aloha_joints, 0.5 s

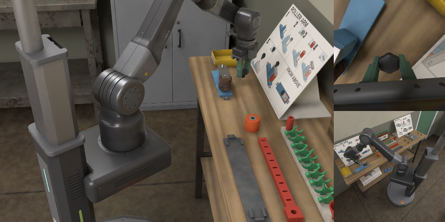R joints -12 54 68 0 59 -87, 658 58 41, -1 0 -100, 99 15 -1, 36. Torso joints 473. Base. Camera -466 -988 888, 48 67 -56, 81 -59 -2
[-0.205, 0.939, 1.185, 0.002, 1.023, -1.521, 0.33, 0.473, 0.000, 0.000, 0.000]

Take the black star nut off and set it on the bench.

[-0.205, 0.960, 1.199, 0.001, 0.981, -1.521, 0.24, 0.473, 0.000, 0.000, 0.000]
